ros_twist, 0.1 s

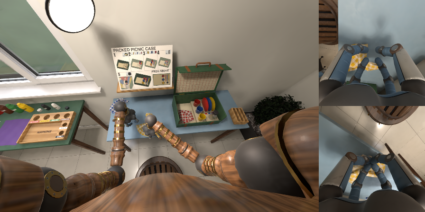R 420 26 71, 3 6 -100, 19 98 6, 4, tips 0 -13 174, 9 -3 171, -3 10 172, -11 0 173. L 549 185 101, 8 -9 -99, 45 89 -4, 35, tips 0 28 179, 27 0 178, 0 -27 179, -27 0 179. Base. Camera 104 -8 1006, 53 -7 -84, -13 -99 0

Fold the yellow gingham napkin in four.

right_twist: {linear: {x: 0.000, y: 0.000, z: 0.000}, angular: {x: 0.00, y: 0.00, z: 0.00}}
right_gripper: {position: 0.000}
right_thumb: {thumb_x: 0.000, thumb_y: 0.000, thumb_z: 0.000}
right_index: {index_x: 0.000, index_y: 0.000, index_z: 0.000}
right_middle: {middle_x: 0.000, middle_y: 0.000, middle_z: 0.000}
right_ring: {ring_x: 0.000, ring_y: 0.000, ring_z: 0.000}
left_twist: {linear: {x: -0.053, y: -0.099, z: -0.043}, angular: {x: 0.06, y: 0.23, z: -0.06}}
left_gripper: {position: 0.036}
left_thumb: {thumb_x: 0.000, thumb_y: 0.000, thumb_z: 0.000}
left_index: {index_x: 0.000, index_y: 0.000, index_z: 0.000}
left_middle: {middle_x: 0.000, middle_y: 0.000, middle_z: 0.000}
left_ring: {ring_x: 0.000, ring_y: 0.000, ring_z: 0.000}
cmd_vel: {linear: {x: 0.000, y: 0.000}, angular: {z: 0.00}}
